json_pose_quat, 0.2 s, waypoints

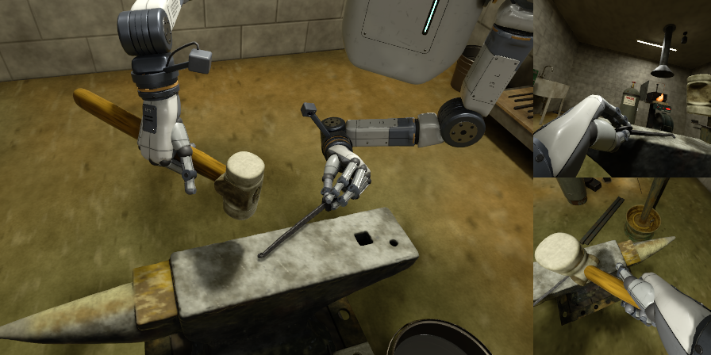R 477 -199 87, -44 33 -84, 88 0 -47, 0, tips 64 96 78, 21 34 77, 5 31 63, -11 29 57, -27 32 62. L 368 8 16, 96 0 -29, -19 -76 -63, 0, tips 15 -41 123, 24 -53 126, 5 -53 126, -10 -43 56, -22 -41 51. Camera 850 93 539, -64 -29 -71, -47 88 6
{"right": {"position": [0.477, -0.199, 0.087], "rotation": [0.282, -0.705, -0.648, 0.054], "gripper": 0.000, "thumb": [0.064, 0.096, 0.078], "index": [0.021, 0.034, 0.077], "middle": [0.005, 0.031, 0.063], "ring": [-0.011, 0.029, 0.057], "little": [-0.027, 0.032, 0.062]}, "left": {"position": [0.368, 0.008, 0.016], "rotation": [0.208, -0.753, 0.279, -0.559], "gripper": 0.000, "thumb": [0.015, -0.041, 0.123], "index": [0.024, -0.053, 0.126], "middle": [0.005, -0.053, 0.126], "ring": [-0.010, -0.043, 0.056], "little": [-0.022, -0.041, 0.051]}}

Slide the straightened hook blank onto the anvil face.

{"right": {"position": [0.478, -0.198, 0.092], "rotation": [0.290, -0.700, -0.652, 0.035], "thumb": [0.064, 0.096, 0.079], "index": [0.022, 0.031, 0.066], "middle": [0.006, 0.033, 0.057], "ring": [-0.012, 0.032, 0.050], "little": [-0.027, 0.034, 0.059]}, "left": {"position": [0.366, 0.010, 0.015], "rotation": [0.268, -0.724, 0.315, -0.551], "thumb": [0.017, -0.059, 0.116], "index": [0.022, -0.044, 0.121], "middle": [0.006, -0.045, 0.121], "ring": [-0.010, -0.043, 0.055], "little": [-0.021, -0.041, 0.051]}}
